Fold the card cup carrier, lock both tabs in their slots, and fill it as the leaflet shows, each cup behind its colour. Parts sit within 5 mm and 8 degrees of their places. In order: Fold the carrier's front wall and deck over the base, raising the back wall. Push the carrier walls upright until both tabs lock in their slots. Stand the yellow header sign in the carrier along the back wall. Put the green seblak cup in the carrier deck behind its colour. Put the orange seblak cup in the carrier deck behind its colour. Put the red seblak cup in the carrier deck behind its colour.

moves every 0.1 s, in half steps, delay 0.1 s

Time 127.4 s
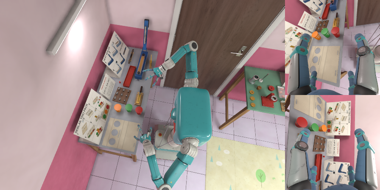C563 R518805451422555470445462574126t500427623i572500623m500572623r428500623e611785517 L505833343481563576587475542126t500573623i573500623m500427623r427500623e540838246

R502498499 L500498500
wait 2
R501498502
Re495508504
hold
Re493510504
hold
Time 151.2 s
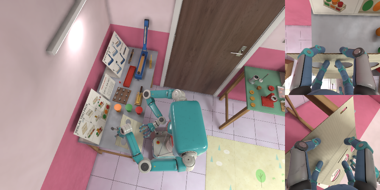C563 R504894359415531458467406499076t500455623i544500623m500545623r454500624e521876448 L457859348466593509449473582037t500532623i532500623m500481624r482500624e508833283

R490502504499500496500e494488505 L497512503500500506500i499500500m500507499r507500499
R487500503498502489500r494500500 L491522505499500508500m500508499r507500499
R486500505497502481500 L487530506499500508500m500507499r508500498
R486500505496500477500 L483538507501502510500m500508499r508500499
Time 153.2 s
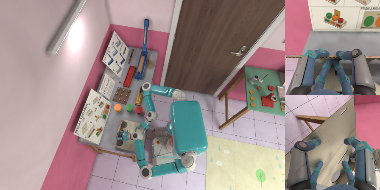C563 R498893360448569450417445510075t500456623i544500623m500545623r455500622e519862458 L450888350416552517478440577011t500520619i519500620m500495622r495500622e512855271

R497510503499500490500 L508510509506502519500e475362557
R497510503498500491500 L504506499503500516500t500491496i481500489r528500476e487372573
R498510501498500494500 L499500496501500510500e498418552
Rt500493501 L499496496
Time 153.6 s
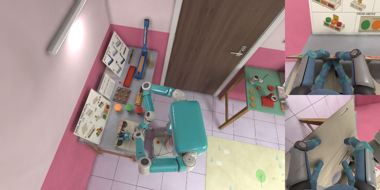C563 R498893360452572449414450511076t500455623i544500623m500545623r457500622e519861459 L451890350411542518485436575009t500518618i518500619m500495622r495500622e508829281

Rr495500502 Lt500497499i489500495m500522483r522500484
Rr494500502 Lt500496498i487500493m500524481r523500482
Lt500494496i484500491m500526478r526500478
Rt500494500r493500501 Lt500491495i481500489m500529475r528500476e501486513
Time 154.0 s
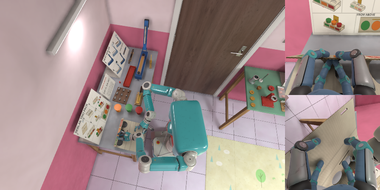C563 R498893360452572449414450511077t500455623i544500623m500545623r458500623e519860459 L451890350411541518485435575010t500519619i518500619m500495622r495500622e508825283

R501506502t500501500i496500500m500496500r502500501
R502490509t500510500i488500500m500488500r511500500
R503474513t500511500r512500500 L496498498
R499470511t500512500i488500500m500488500r512500500 L487494503t500494497i485500491m500526478r526500479
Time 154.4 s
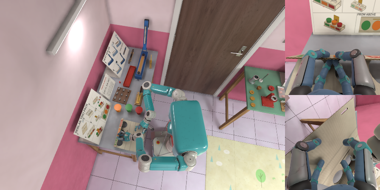C563 R498892362453572450414451511067t500459624i539500623m500539623r462500624e519860460 L451890350411541518485436575009t500518619i518500619m500495622r495500622e508823285

R491484508498502501500t500513500i488500500m500488500r513500500 L477494507t500498499i491500495m500521484r521500485
R471494507497506503500t500513500i488500500m500488500r506500500 L463494509
R451498505497510505500t500506500i495500500m500495500r506500500 L451494511
R434498507495512507500t500506500i494500500m500495500r504500500 L442492513501502502500
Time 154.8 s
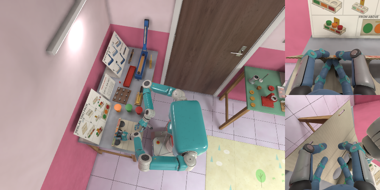C563 R493889363450571450415450514038t500474624i526500623m500526623r474500624e520858462 L444889351411541518485436575011t500519619i519500620m500495622r495500622e508823286

R422500508494514508500t500509497i488500496m500488496r514500495e501500502 L437492513e500512524
R412502509492516509500t500503500i497500500m500497500r503500500e499502498 L437492513498502501500e500512530
R407502510492516509500e499508493 L441490512e501516528
R407500510492518509500t500497501e498510489 L448492511e501518526
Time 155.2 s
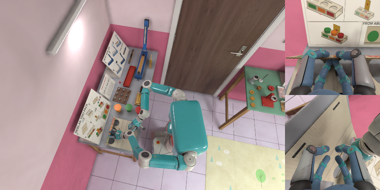C563 R475890365441565453420446526025t500481623i519500622m500519622r482500622e520858462 L430888354411541519486436575011t500520619i519500620m500495622r495500622e508826291

R412500509492518509500e497510484 L457492509e500516524
R423500509492514509500e495510483 L476498506e500512516
R433500509494512508500r499500500 L489496502e501508507
R451498505497510505500 Le500504503
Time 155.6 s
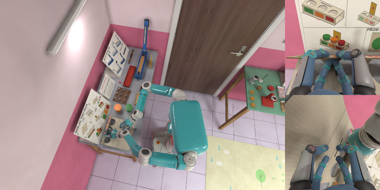C563 R456890368431559457427443538030t500478623i521500623m500521623r479500624e519860459 L422887356411541519486436575011t500520619i519500620m500495622r495500622e508829296

R469496504498506504500 Lt500496498
R487496501
R497498500
hold
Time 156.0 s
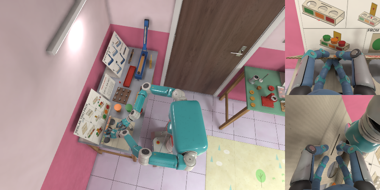C563 R450890368428556459430442541030t500478623i521500623m500521623r478500623e518861457 L422887356411541519486436575011t500520619i519500619m500495622r495500622e508829297

R503498500
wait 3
R502498499
L503496500
hold
hold
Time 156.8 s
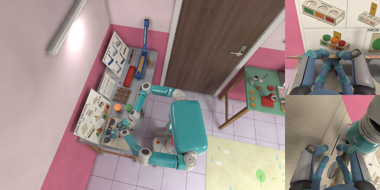C563 R450890368428556459430442541030t500478623i521500623m500521623r478500623e518861456 L422887356411541519486436575011t500520619i519500620m500495622r495500622e508829296

R503496500
R504502499498502501500
R506512498
R506520498
R504520499 Li490500495
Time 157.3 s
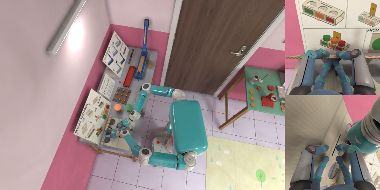C563 R451892368428556459431442542030t500478623i521500623m500521623r478500623e518863456 L422887356411541519486436575011t500520619i519500620m500495622r495500622e508829296

R503516500 L503494500
R503512500 L503488500501502502500
Rr498500500 L504478499
R502506499 L507468499
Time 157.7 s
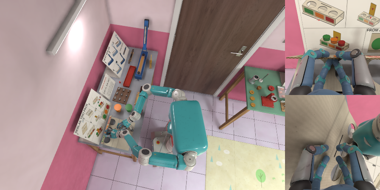C563 R451895368428556459431441542030t500478623i521500623m500521623r481500623e519865456 L422886356411541520487436575011t500520619i519500620m500495622r495500622e508828296

Rr496500501 L514462498t500494497i486500493m500524481r524500482
Rr494500502 L520458496t500492496i484500491m500527478r526500479
Rr493500502 L532456493t500490495i481500489m500529475r528500476
Rr492500503 L543454491e506450473
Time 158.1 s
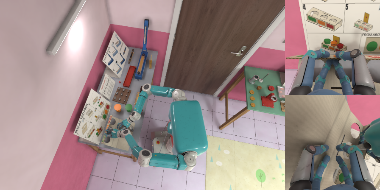C563 R451895368427556459431441542030t500478623i521500623m500521623r483500621e519865456 L425881355411541520487435575010t500519619i518500619m500495622r495500622e508822293

Rr491500503 L553458491t500492496e506454473
R502508499499500498500r490500503 L555470489500500503500t500494497i485500491e506464476
Rr489500503 L553480491501500504500e504478478
L552488492502500506500e504484480
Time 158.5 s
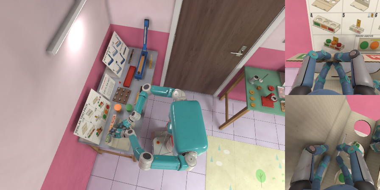C563 R451895368428556460431441542030t500478623i521500623m500521623r483500622e519864456 L436872353411541520487435575006t500514617i513500617m500495622r495500622e510813287

Rr488500504 L541492496i488500493
Rr487500504 L520498501500502503500t500497498
Rr486500504 L490506506
Rr486500504 L460516512499500498500
